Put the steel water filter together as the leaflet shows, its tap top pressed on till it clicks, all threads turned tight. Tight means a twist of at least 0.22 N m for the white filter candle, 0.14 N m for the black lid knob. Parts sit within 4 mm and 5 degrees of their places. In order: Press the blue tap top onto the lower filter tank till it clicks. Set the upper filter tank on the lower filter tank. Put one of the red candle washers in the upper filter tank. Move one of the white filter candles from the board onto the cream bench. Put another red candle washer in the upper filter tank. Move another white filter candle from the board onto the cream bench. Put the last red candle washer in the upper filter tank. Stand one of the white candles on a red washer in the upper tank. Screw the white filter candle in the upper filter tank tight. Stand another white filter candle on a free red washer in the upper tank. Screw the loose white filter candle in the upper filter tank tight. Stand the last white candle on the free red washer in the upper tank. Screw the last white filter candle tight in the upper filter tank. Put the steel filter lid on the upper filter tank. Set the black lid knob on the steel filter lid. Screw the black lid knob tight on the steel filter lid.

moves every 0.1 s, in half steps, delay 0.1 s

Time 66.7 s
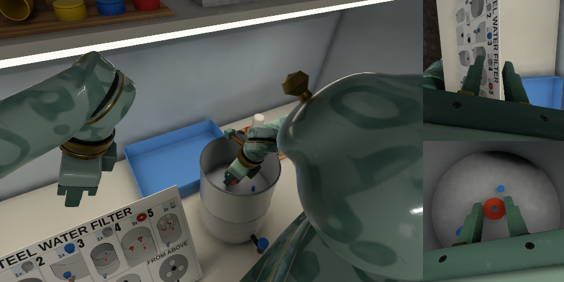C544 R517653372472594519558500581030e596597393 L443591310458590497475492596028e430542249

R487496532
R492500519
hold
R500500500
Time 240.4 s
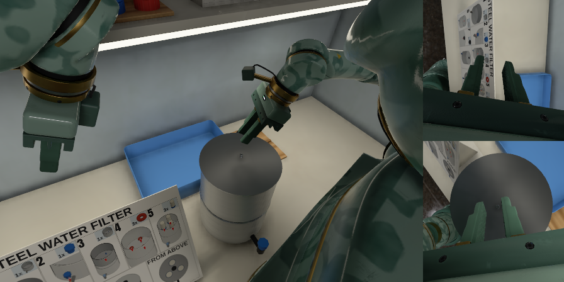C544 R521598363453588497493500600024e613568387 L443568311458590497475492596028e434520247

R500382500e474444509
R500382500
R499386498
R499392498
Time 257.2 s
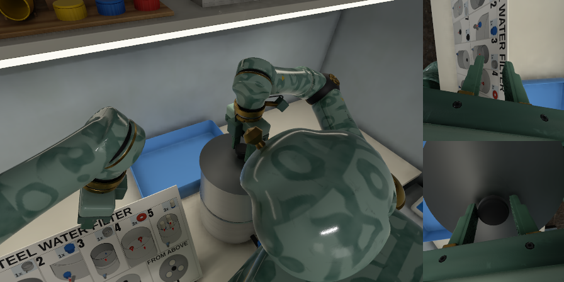C544 R522619363500600500569500427046e580589398 L443610311458590497475492596028e426562251

R502498499499384498500
R500498500499384498500
R500498500500380500500
R502498499500382500500
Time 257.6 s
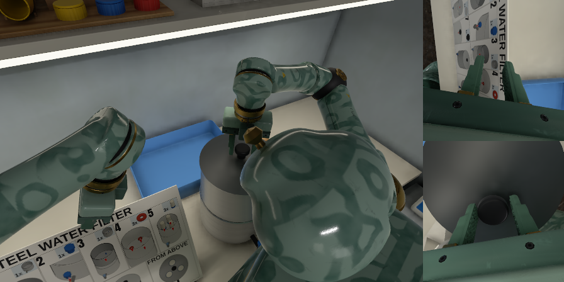C544 R522619363500600500598500518046e582585397 L443610311458590497475492596028e426562251

R502498499500382500500
R500498500498382501500
R500498500497384500500
R502498499499382498500
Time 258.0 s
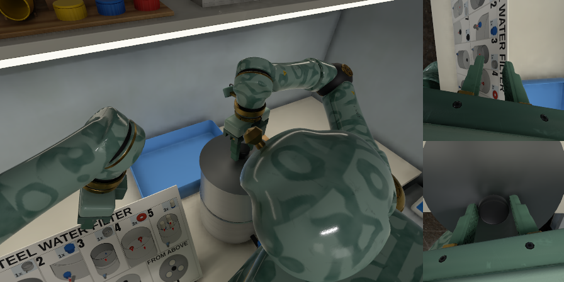C544 R522619363500600500559500581046e584582396 L443610311458590497475492596028e426562251

R500498497500382500500
R502498499500382500500
R500498500500380500500
R500498500500382500500
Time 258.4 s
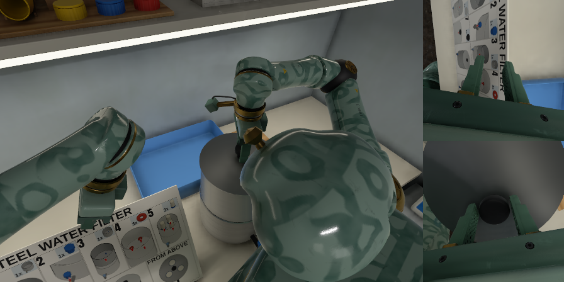C544 R522618363500600500474500597046e584579395 L443610311458590497475492596028e426562251

R500498500497382500500
R502498499499382498500
R502498499500382500500
R502500499500380500500
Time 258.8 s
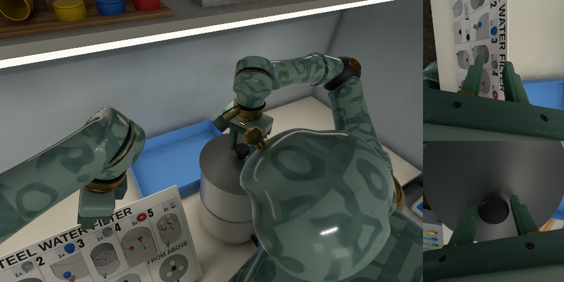C544 R522618363500600500409500542046e585577394 L443610311458590497475492596028e426562251

R502498499499382498500
R500498500499382498500
R500498500499380498500
R500498500499382498500
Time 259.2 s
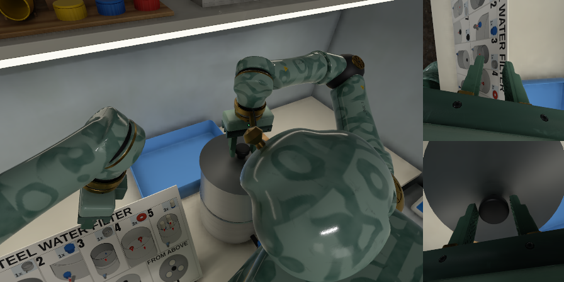C544 R522618363500600500416500447046e586575393 L443610311458590497475492596028e426562251

R502498499498412501500
R502500499498458501488
hold
hold
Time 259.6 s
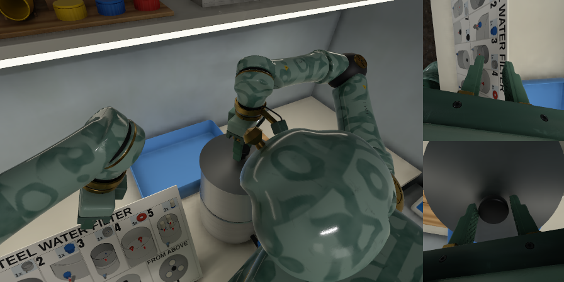C544 R522618363500600500443500418039e587574393 L443610311458590497475492596028e426562251

hold
hold
R500500500502512499500
R500502500502528499500
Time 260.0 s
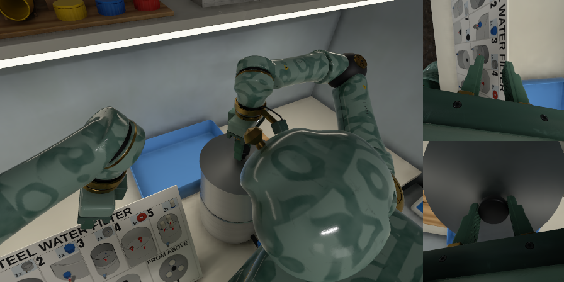C544 R522618363500600500440500420038e587574393 L443610311458590497475492596028e426562251

R500506500500556500500
R500508500503590500500
R500508500502612499500
R500508500500620500500
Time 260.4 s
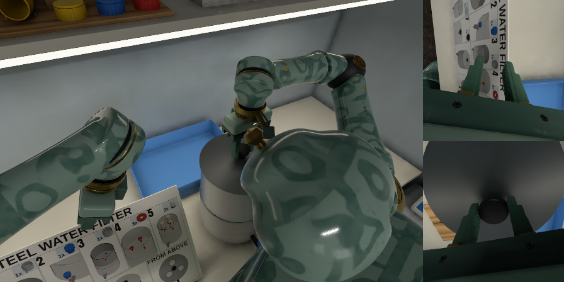C544 R522618363500600500405500467038e586576394 L443610310458590497475492596028e426562251

R500508500500618500500
R502508499500618500500
R502508499500620500500
R502508499502620499500
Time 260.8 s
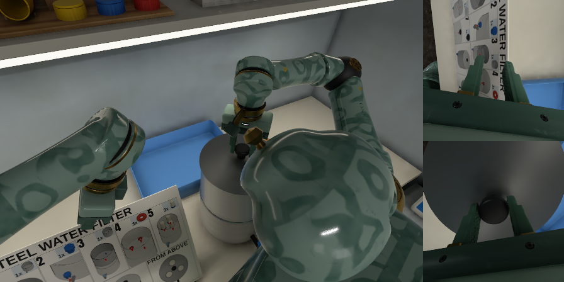C544 R522618363500600500414500552038e585578395 L443610310458591497475492596028e426562251

R502508499503620500500
R502508499501620502500
R502508499500620500500
R503508498500620500500
